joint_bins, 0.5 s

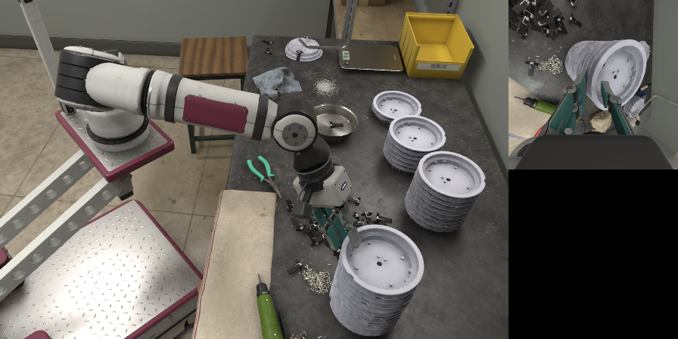R joints -62 -57 -109 79 111 -54 121, 452 -710 197, 15 -48 -86, 26 -83 50, 26. Torso joints 301. Camera 27 -955 855, 45 53 -72, 77 -64 0

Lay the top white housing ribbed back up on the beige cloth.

128 128 128 127 129 127 127 0 128
